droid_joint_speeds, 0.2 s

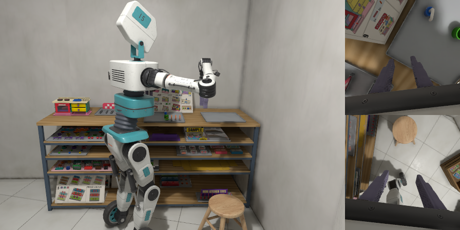R joints 72 72 -51 123 -83 111 -101, 352 -328 240, 0 0 -100, -48 -88 0, 70. L joints 57 71 -57 100 -100 93 30, 432 418 108, 0 0 -100, 8 -100 0, 42. Torso joints 387. Base. Camera -737 -1365 565, 61 75 -26, 78 -62 2

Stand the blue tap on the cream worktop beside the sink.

[0.01, 0.00, 0.00, 0.00, 0.01, 0.01, 0.00, 0.45, 0.31, -0.79, -0.16, -0.60, -0.31, 0.20, 0.38, 0.67, -0.003, 0.000, 0.000, 0.00]
